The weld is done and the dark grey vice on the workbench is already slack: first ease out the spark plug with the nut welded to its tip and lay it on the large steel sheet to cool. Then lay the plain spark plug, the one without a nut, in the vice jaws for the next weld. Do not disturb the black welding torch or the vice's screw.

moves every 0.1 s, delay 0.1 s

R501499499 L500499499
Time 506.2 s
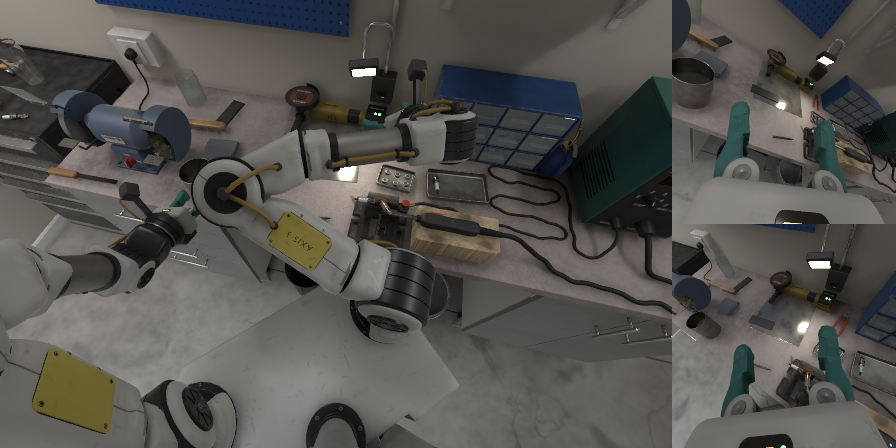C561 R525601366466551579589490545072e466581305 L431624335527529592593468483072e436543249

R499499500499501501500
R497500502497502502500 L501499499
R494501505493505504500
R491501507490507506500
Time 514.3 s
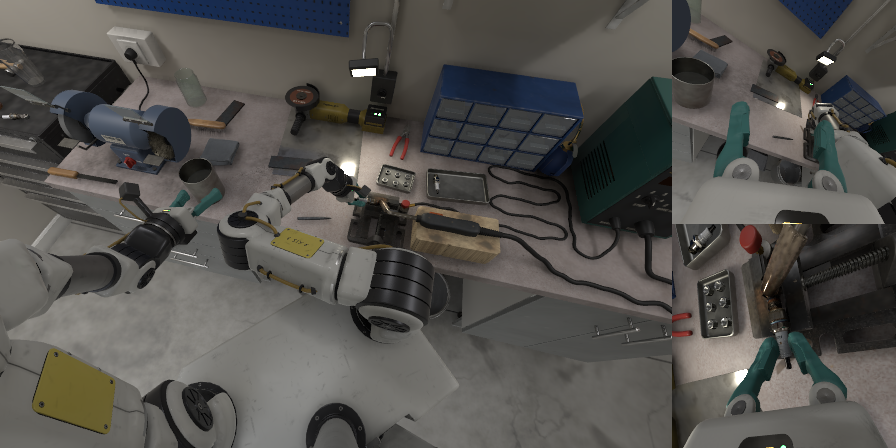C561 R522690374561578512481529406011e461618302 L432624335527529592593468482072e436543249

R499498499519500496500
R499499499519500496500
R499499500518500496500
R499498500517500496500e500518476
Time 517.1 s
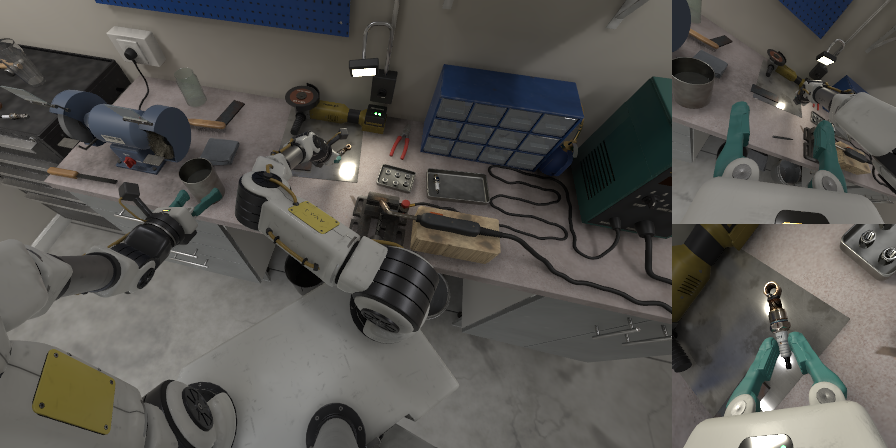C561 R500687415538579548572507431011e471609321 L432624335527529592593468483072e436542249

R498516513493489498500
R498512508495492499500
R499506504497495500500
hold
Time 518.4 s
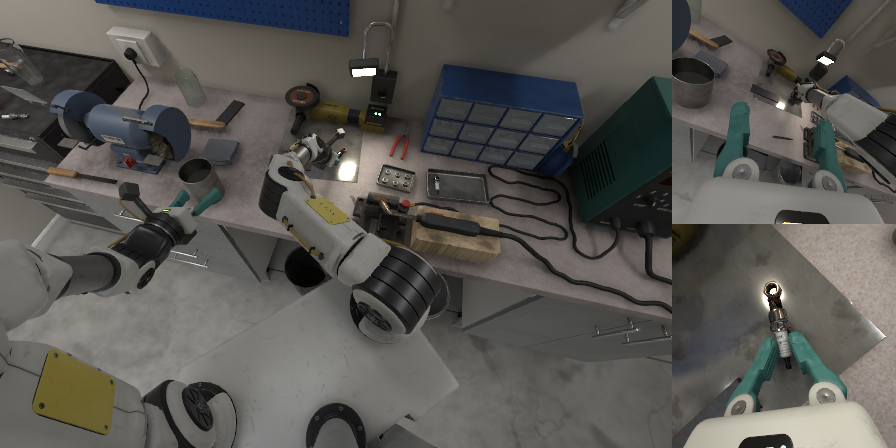C561 R499698420534582546580500440011e478617328 L432624335527529592593468483072e436542249

R500504499
hold
hold
hold
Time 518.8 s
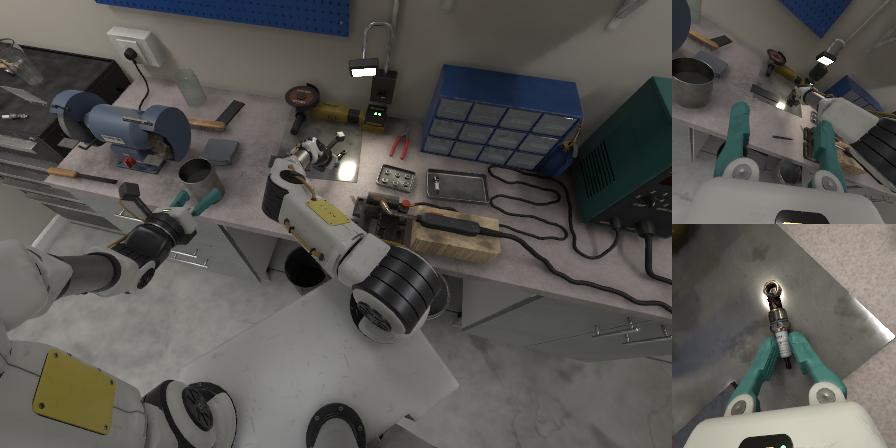C561 R499700420535581547580500440012e478618328 L432624335527529592593468482072e436542249

hold
hold
hold
R499490497
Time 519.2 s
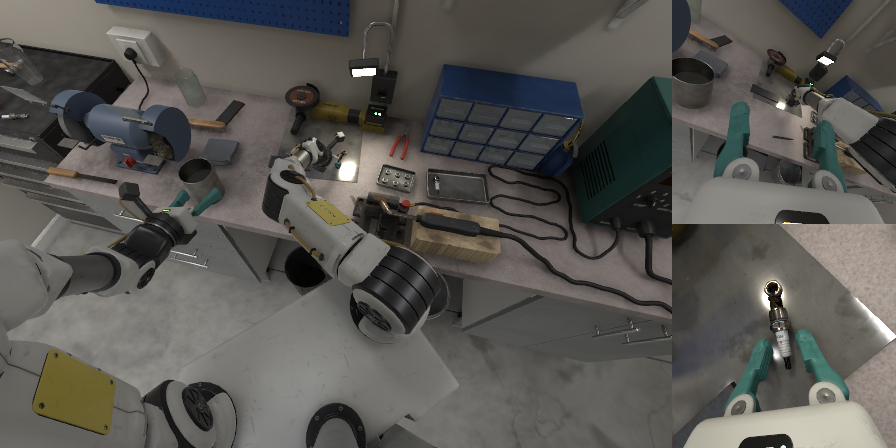C561 R499700420535581547580500440027e478618328 L432624335527529592593468482072e436542249

R499481494500499500500
R502470491500498500500
R510465489500497499500
R522461486500495499500
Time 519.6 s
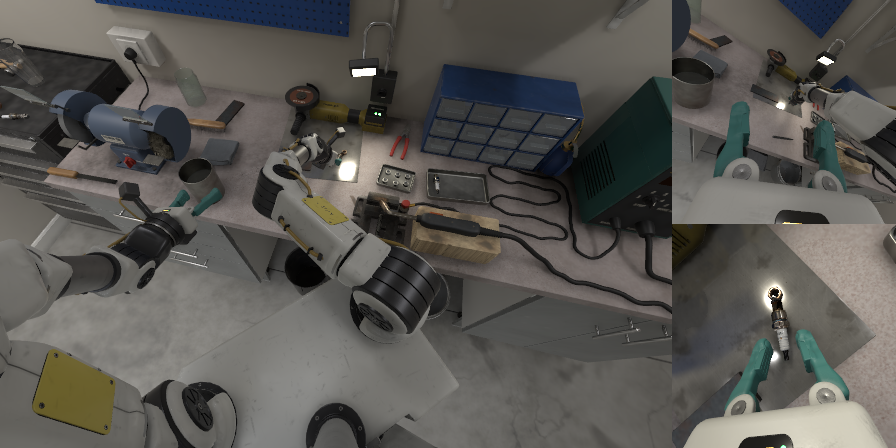C561 R500690417533581548582500443027e474607325 L432624335527529592593468482072e436542249

R534462485500493499500
R542464483500491500500
R546469483500491500500
R549475482500490500500
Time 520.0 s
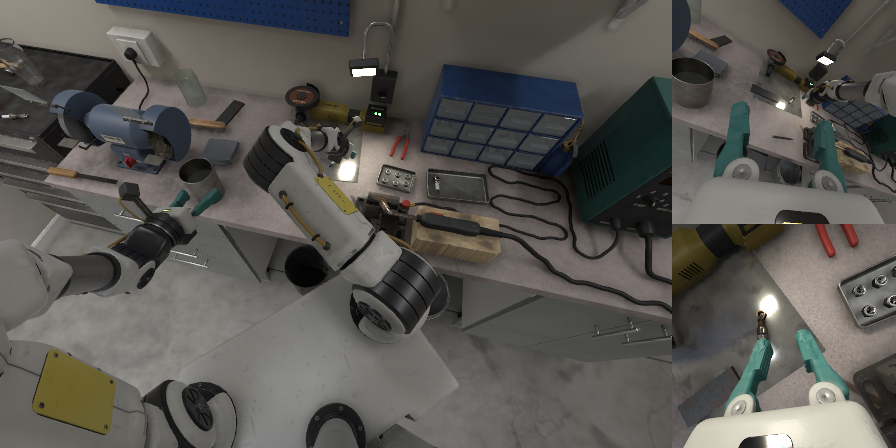C561 R515676411528581552588501452027e483583327 L432624335527529592593468482072e436542249

R552481481500490499497
R553487480500490499500
R553491479500491500500e588468504
R553494479500491500500e592478497
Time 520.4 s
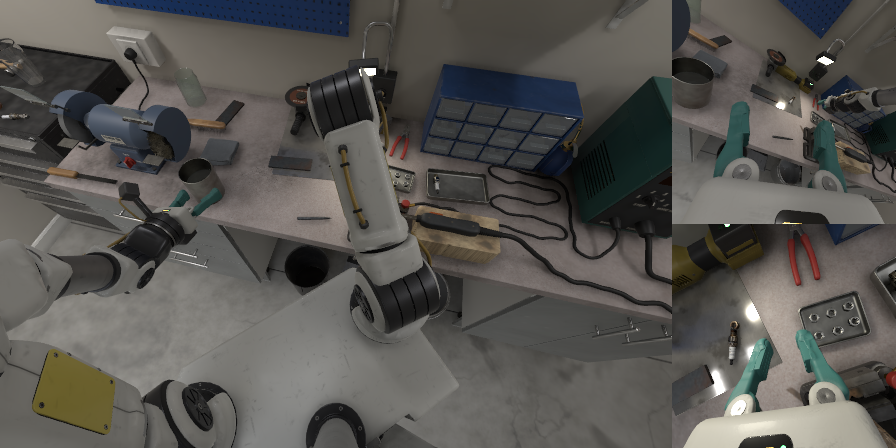C561 R535671404522580555593499464024e512565331 L431624335527529592593468482072e436543249

R554496480501490500500e591487489
R554498480501490500500e586496482
R553500480501490501500e580503475
R553505480500491501500e578513470
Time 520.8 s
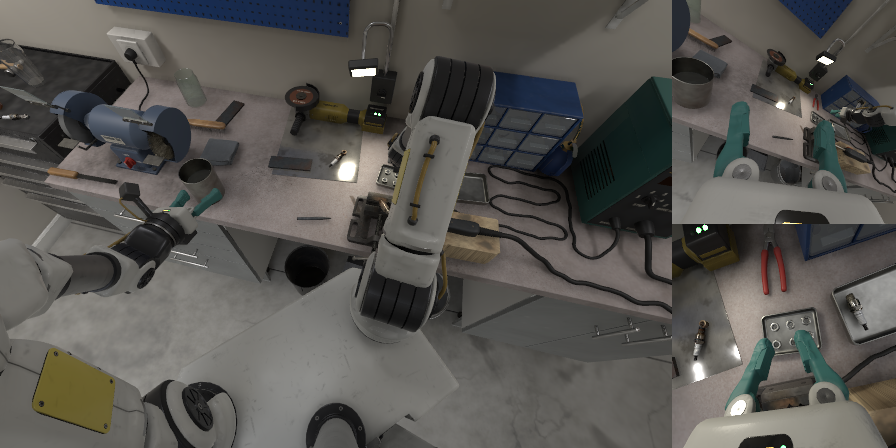C561 R555671396515580558597499477024e545563325 L431624335527529592593468482072e435543249

R552511480501491500497e575522465
R549518481501492500500e570531464
R546524482501492500500e561538465
R538527485501494501500e546538471
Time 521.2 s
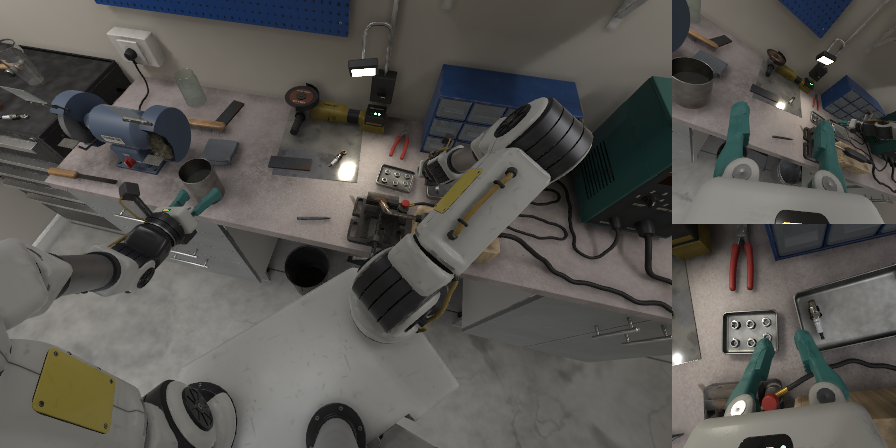C561 R574678390508580559599499488021e571573313 L431624335527529592593468482072e435543250

R530526487501495501500e534536476
R520520491501497500500e522528484
R513514493e514519489
R506508496500499500500e508511493
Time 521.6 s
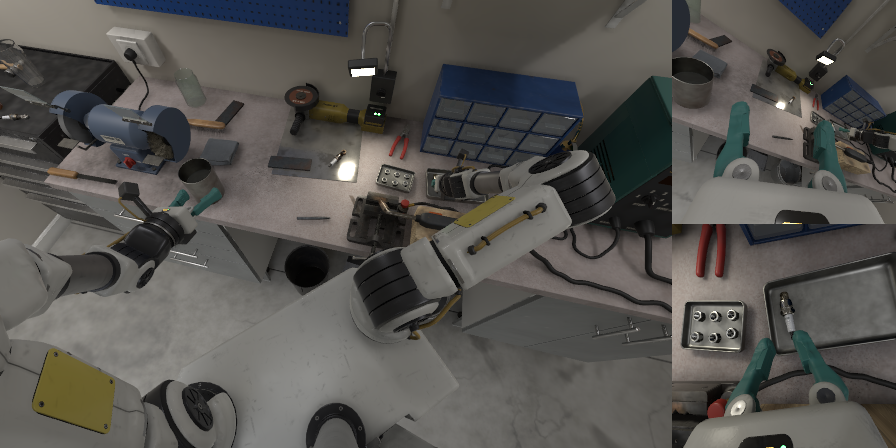C561 R583687386505579560600500493021e581584306 L431624335527529592593468482072e435543249

R502502498e503505498
Re501501499
hold
hold
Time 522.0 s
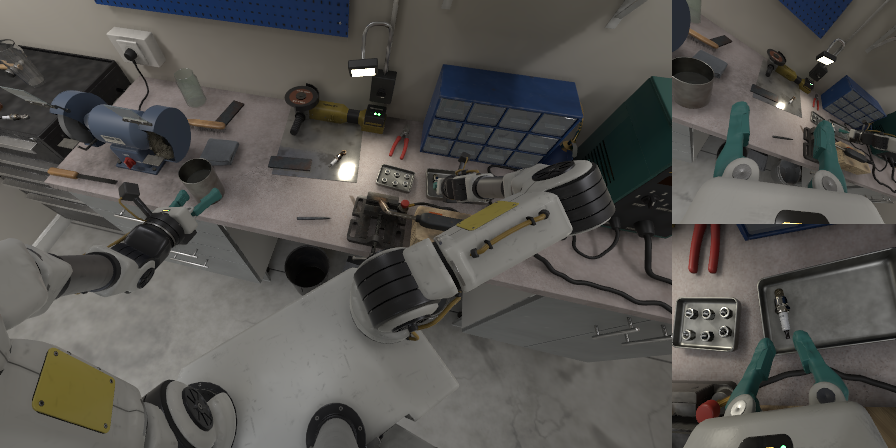C561 R584688386504580560600500494021e582585305 L431624335527529592593468483072e435543249

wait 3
R499499499
hold
hold
R499506504
R500515509501501500500
R501522515
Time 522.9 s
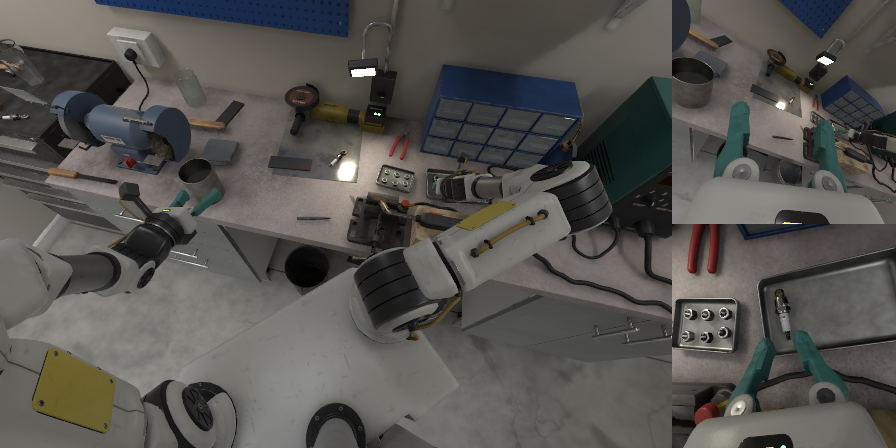C561 R584691388504579561600500493021e582588307 L431624335527529592593468482072e435543250

R501524517e502530511
R501520514e501526509
R500513509
R500505504
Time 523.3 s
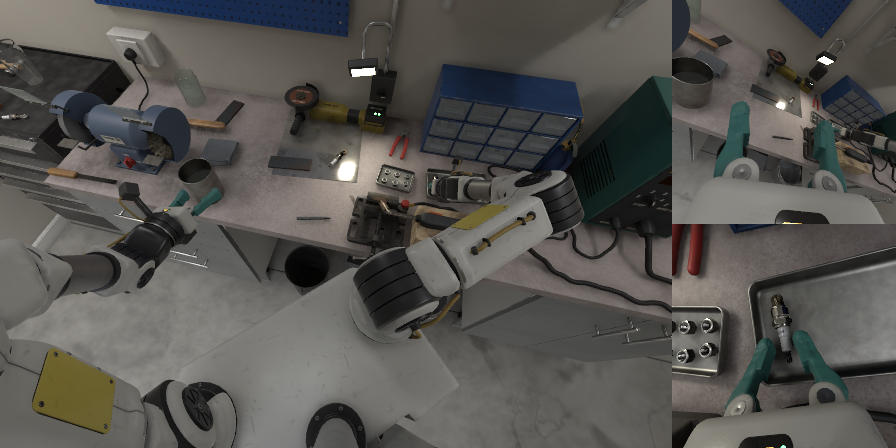C561 R584699393504579561600500493021e582598311 L431624335527529592593468483072e435543249

hold
hold
R500499499500501500479
hold
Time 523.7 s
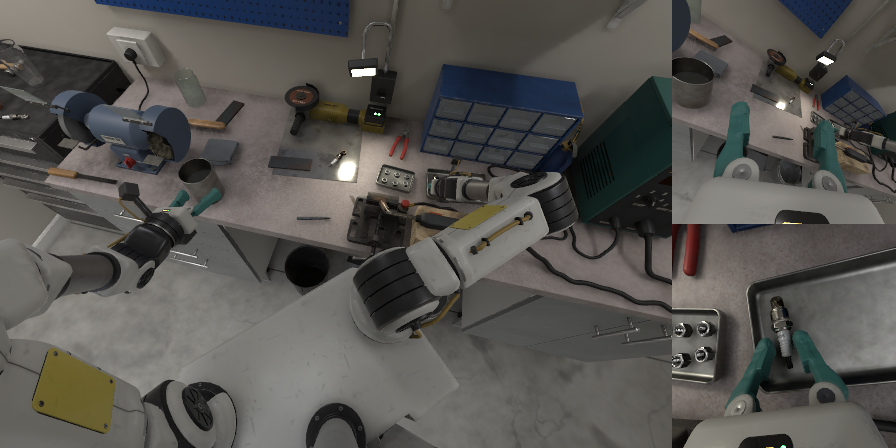C561 R584699394505579561600500492021e582599311 L431624335527529592593468483072e435543249

hold
hold
hold
hold
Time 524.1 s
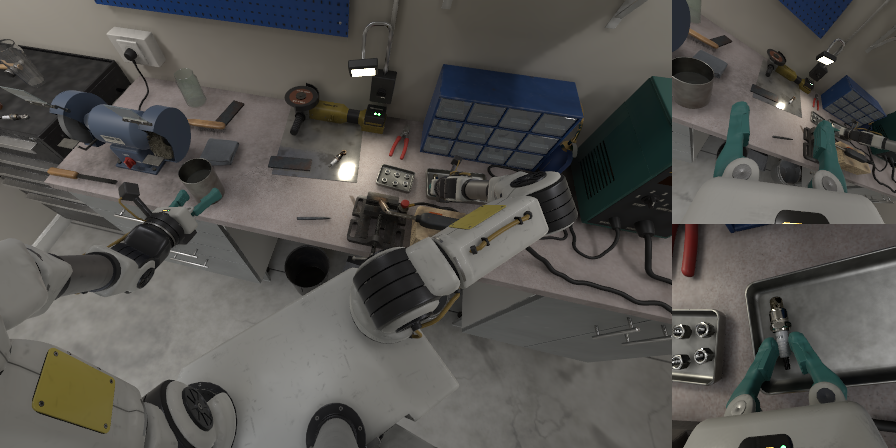C561 R584700394505579561600500492011e582599311 L431624335527529592593468483072e435543249

hold
hold
R500489498501502500500e502495495
R499479497501505500500e502487492
R497468496500509500500e499476492
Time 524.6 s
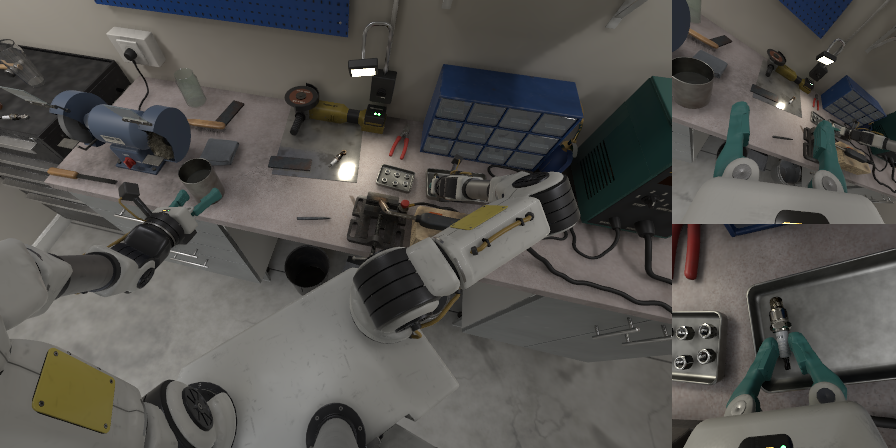C561 R584696394507579561599500489011e583596310 L431624335527529592593468482072e435543249

R493463495499512501500
R487464494498516501500
R482469493497518501500
R478474493496520501500e480469512
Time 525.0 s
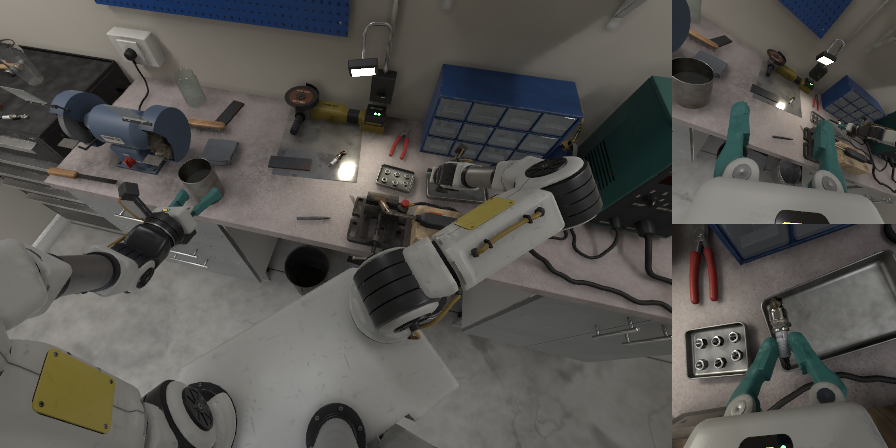C561 R580682392518580557595501469011e579584309 L431624335527529592593468482072e435543249

R477478493496520501500
R475481493496520501500
R474485493496520501500
R472488492496520500500
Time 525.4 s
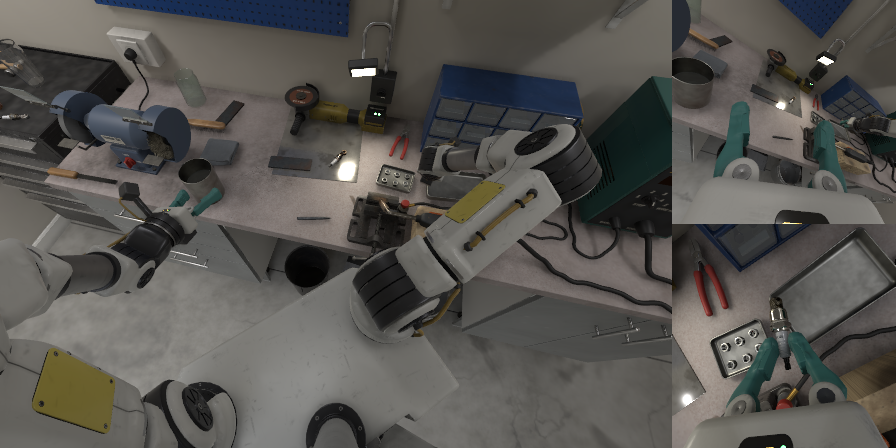C561 R571675389530583546583500445011e572575314 L431624335527529592593468483072e435543249

R471491492496520499500e473488522
R469493492496521499500e466487525
R468496492497521499500e463489526
R467497491498521498500e463492524
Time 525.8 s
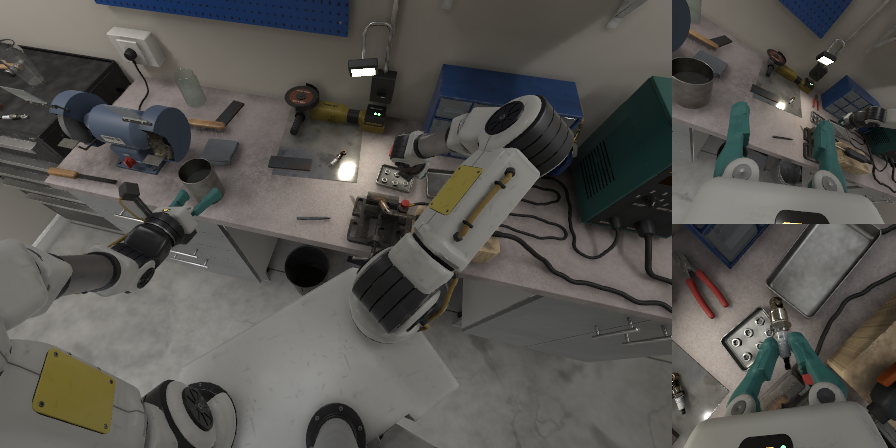C561 R559673386542585532565496424011e560570322 L431624335527529592593468483072e435543249

R467498491498520498500e462495523
R467499491499520498500e461497521
R467499492500521498500e459499520
R466500492501521498500e454499518
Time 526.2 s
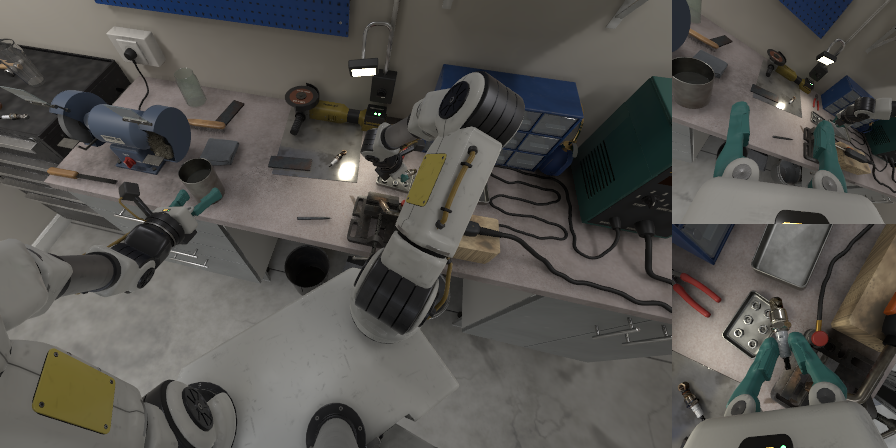C561 R547673383551584518542494409011e545569330 L431624335527529592593468483072e435543249

R466500492502520498500e449499514
R467501492503520497500e446500511
R467501492504520497500e445502507
R468502492505520497500e446505504
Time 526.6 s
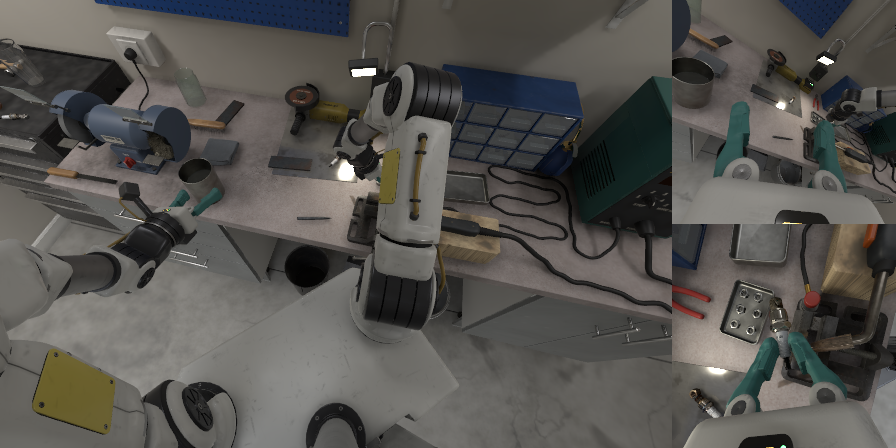C561 R534674380557582505515496401011e525569335 L431624335527529592593468483072e436543249

R468504492506519497500e448508501
R469506492507518497500e451511500
R471509492508517497500e456514498
R476512492509515497500e463515497
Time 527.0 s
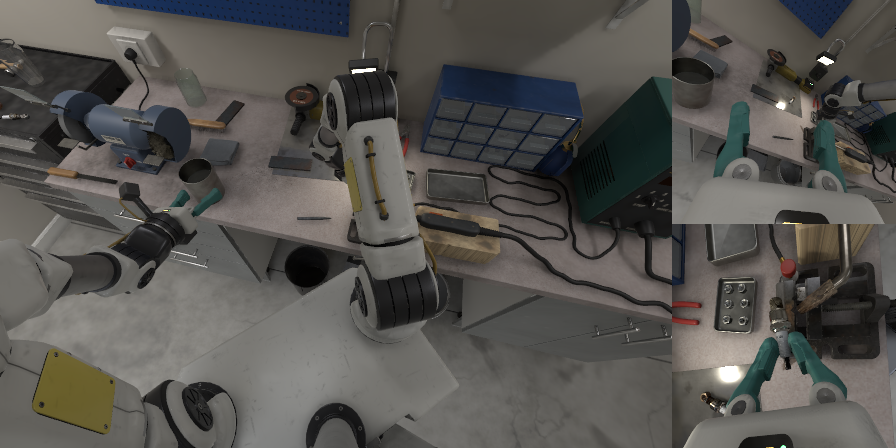C561 R522677378561580498489505401011e506572334 L431624335527529592593468483072e436543249

R481514492509511497500e469515497
R488512494508507498500e477512497
R493509496506504499500e484509498
R497505497
